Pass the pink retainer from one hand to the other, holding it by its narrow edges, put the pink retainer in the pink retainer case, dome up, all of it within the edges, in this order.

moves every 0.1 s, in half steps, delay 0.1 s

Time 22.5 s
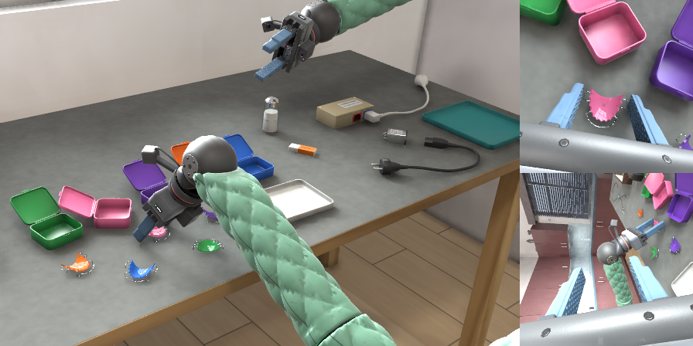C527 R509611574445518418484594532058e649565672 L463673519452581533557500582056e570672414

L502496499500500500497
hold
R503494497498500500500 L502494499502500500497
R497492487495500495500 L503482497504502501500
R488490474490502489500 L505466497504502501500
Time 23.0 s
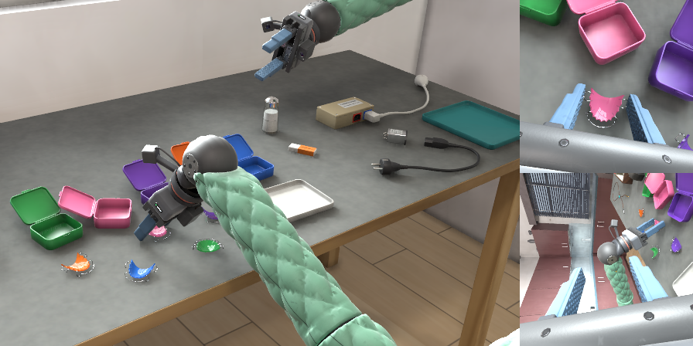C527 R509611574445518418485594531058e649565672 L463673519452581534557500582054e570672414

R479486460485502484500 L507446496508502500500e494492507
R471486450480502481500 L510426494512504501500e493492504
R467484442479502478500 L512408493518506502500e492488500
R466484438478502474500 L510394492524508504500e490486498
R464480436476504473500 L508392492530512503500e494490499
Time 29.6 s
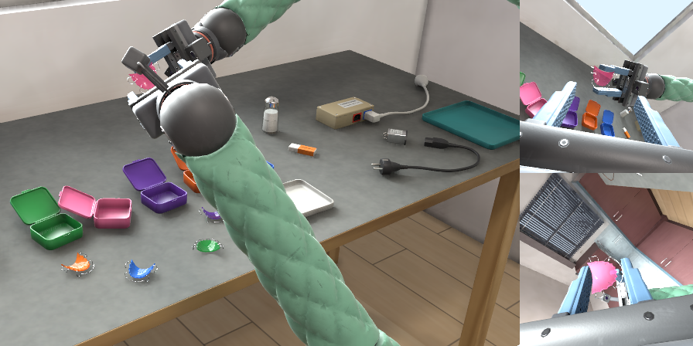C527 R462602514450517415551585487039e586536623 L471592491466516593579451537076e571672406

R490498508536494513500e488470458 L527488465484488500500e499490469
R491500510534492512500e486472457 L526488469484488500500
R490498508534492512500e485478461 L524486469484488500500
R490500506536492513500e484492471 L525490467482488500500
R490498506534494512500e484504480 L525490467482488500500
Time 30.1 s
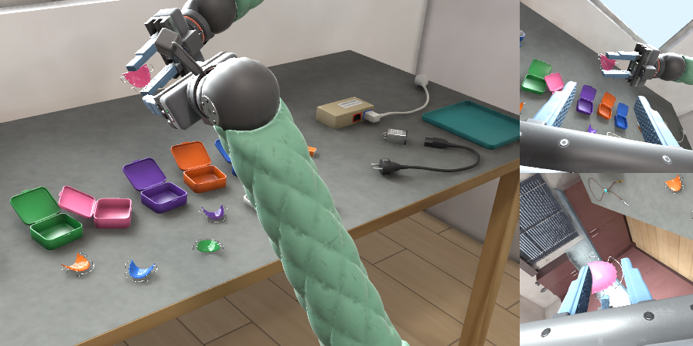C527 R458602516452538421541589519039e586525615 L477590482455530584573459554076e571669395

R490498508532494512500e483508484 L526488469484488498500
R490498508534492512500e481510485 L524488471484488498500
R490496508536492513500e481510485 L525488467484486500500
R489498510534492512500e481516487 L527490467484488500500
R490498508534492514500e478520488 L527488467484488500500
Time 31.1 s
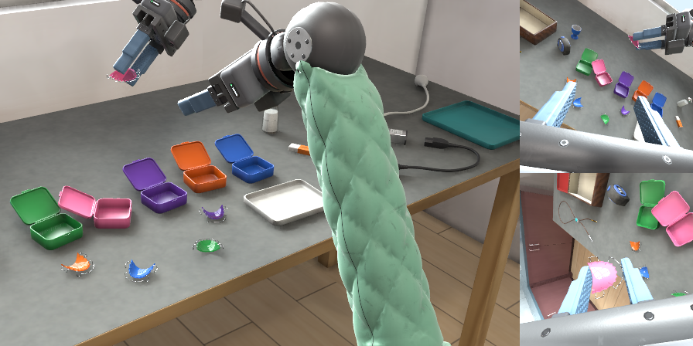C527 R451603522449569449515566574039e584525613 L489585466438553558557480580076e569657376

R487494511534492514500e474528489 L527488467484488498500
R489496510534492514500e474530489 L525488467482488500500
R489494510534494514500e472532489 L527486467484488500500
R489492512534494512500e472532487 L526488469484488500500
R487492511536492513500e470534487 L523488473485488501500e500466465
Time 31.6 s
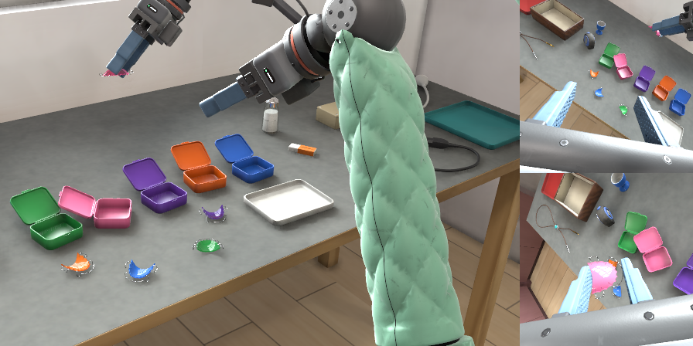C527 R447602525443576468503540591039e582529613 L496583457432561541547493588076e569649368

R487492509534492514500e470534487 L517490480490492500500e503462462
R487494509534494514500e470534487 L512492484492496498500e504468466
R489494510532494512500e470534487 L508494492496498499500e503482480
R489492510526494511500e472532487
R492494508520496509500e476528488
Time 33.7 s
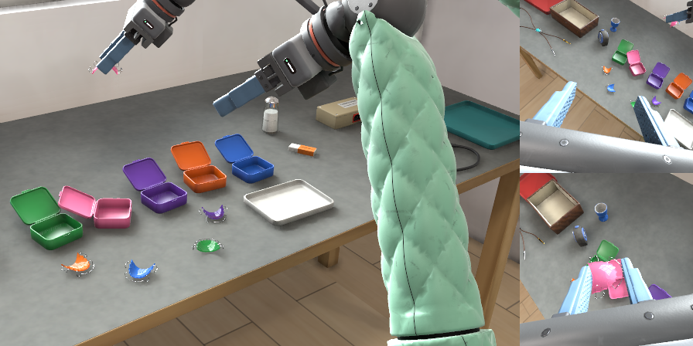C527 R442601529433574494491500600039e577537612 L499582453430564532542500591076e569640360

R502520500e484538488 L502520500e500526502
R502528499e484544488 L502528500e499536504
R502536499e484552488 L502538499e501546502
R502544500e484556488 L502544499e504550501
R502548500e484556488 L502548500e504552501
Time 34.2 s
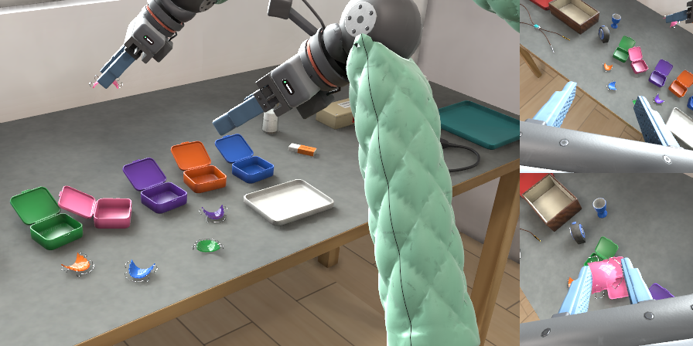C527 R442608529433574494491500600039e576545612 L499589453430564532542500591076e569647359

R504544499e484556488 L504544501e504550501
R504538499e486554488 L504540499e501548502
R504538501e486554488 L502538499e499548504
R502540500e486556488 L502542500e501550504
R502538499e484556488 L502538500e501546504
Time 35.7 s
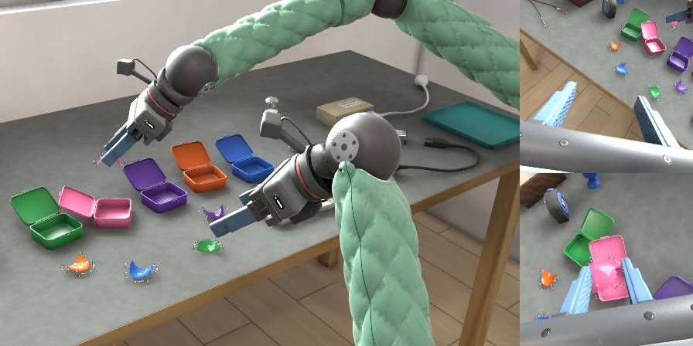C527 R442644529433574494491500600039e576580612 L499625453430564532542500591076e570683359

R502540500e486552490 L502538499e501546502
R502534500e488550489 L502534499e501544504
R502534499e488552489 L504536501e499546504
R502538499e488556489 L502540500e500548502
R502538499e488556491 L502538500e499546504
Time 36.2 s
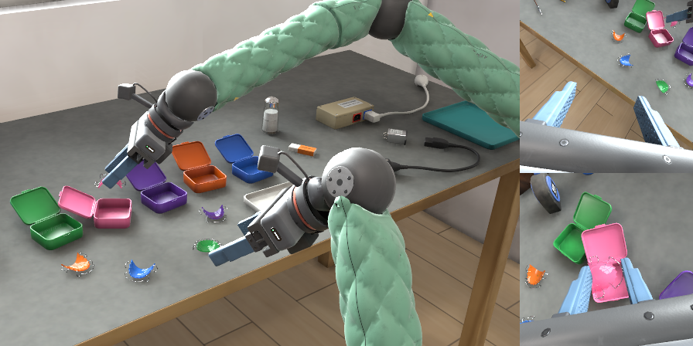C527 R442655529433574494491500600039e576591612 L499636453430564532542500591076e570694359

R502528500e490550491 L502528499e497540505
R502518500e490540491 L502518499e497530505
R502508500 L502508500
hold
hold
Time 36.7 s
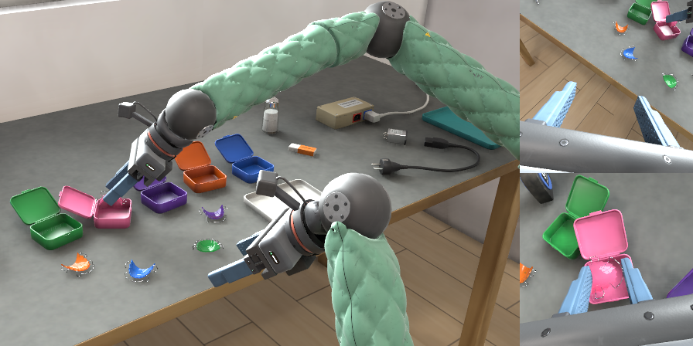C527 R442663529433574494491500600039e576600612 L499644453430564532542500591076e569702359

hold
hold
hold
R504508499
R505518497500500498500
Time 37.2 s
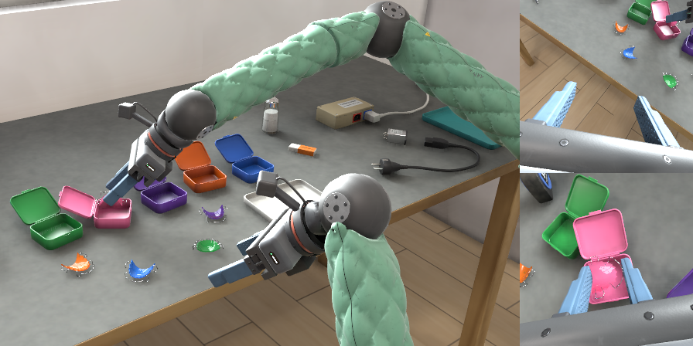C527 R442663529433574494491500600039e576600612 L499644453430564532542500591076e569702359

R504526499
R502528499
R502526500
R502520499
R502512499e487524495
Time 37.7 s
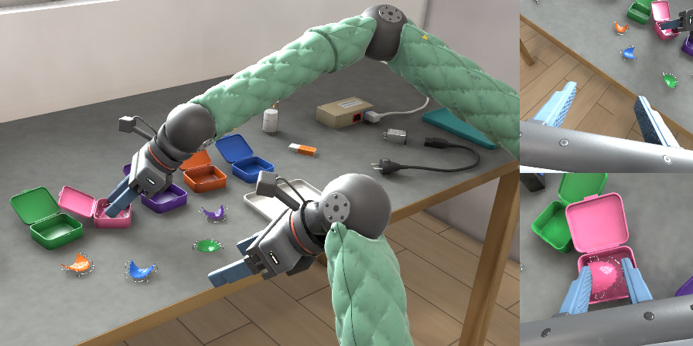C527 R442670529434575494491500600039e575602612 L499644453430564532542500591076e569702359

R502506499
R502504500
hold
hold
hold
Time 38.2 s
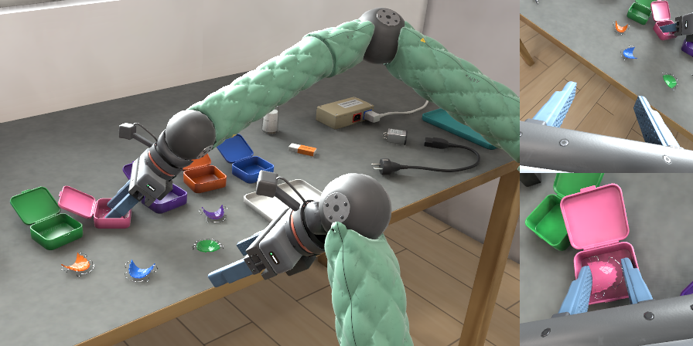C527 R442673529434575494491500600039e574604612 L499644453430564532542500591076e569702360

R502496500500498500505
hold
hold
hold
R502490499
R502480499
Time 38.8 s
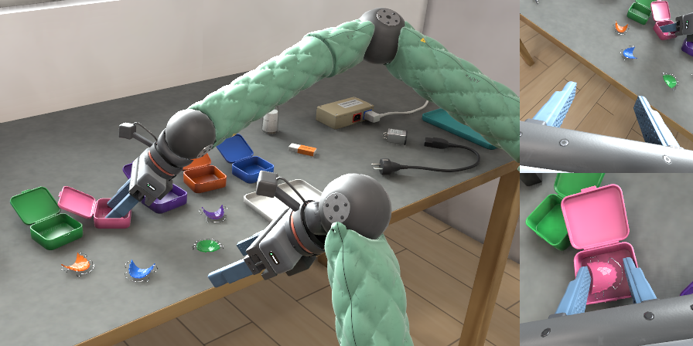C527 R442673529434575493490500599044e574604612 L499644453430564532542500591076e569702360

R502462500
R502446500
R508430500e502486492
R516414500501502502500e509480498
R530410503501502504532e516476504
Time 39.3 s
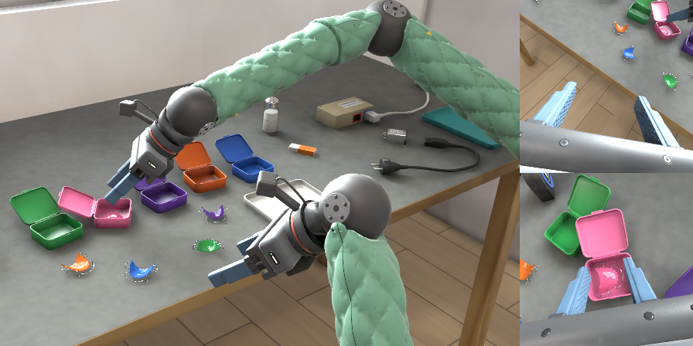C527 R443660529434575493490500600044e577599612 L499644453430564533542500591076e569702360

R547412503501502504500e526470512
R554426505501502504500e529474517
R553434503501500504500e527478517
R547446503501500504500e521484513
R538458503501502504500
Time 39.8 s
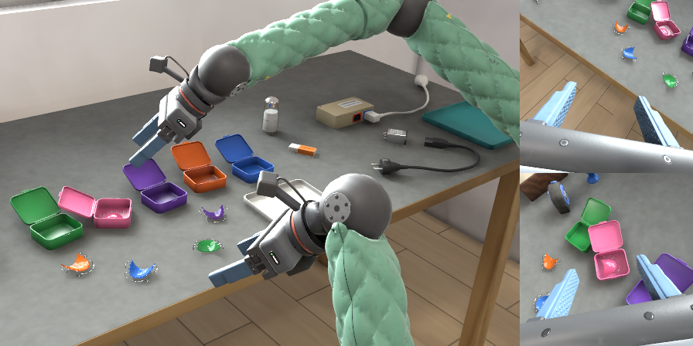C527 R455639530430572495491499600076e586590618 L499644453430564533542500591076e569702359

R527472500
hold
R502496499
hold
hold
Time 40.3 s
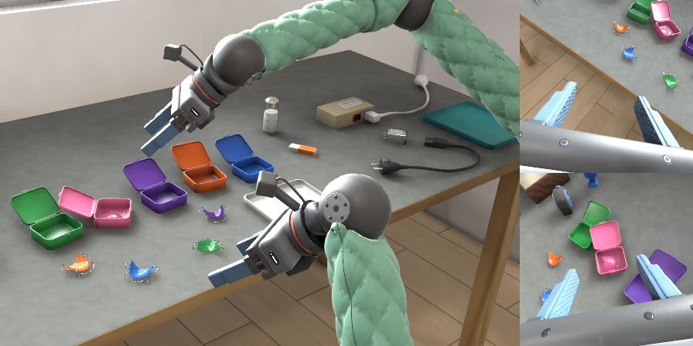C527 R459635530429571496492498600076e590587620 L499644453430564533542500591076e569702359

hold
hold
hold
R502498500
hold
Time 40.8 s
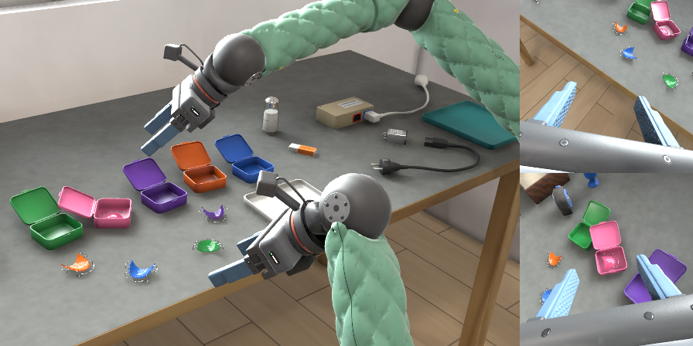C527 R460635530429571496492498600076e591587620 L499644453430564533542500591076e569702360

hold
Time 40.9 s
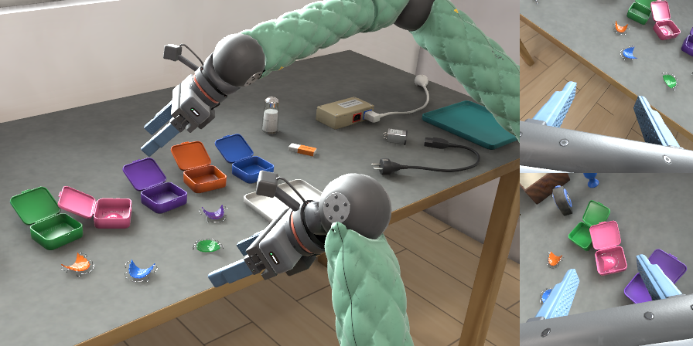C527 R460635530429571496492498600076e591587620 L499644453430564532542500591076e569702359

R502496499
done
